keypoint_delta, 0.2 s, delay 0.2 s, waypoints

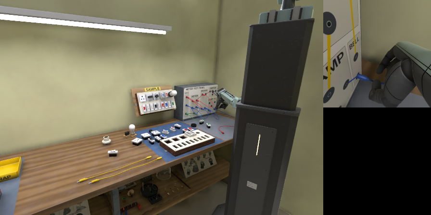R 573 480 1711, -24 89 39, 85 0 52, 8, tips 21 37 128, 24 74 131, 8 53 79, -13 51 70. Base. Camera 551, 0 26 96, 100 0 0

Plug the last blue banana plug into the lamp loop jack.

R559473435495505478499505490t501496500i499506499m500500507r500497509 B500500500
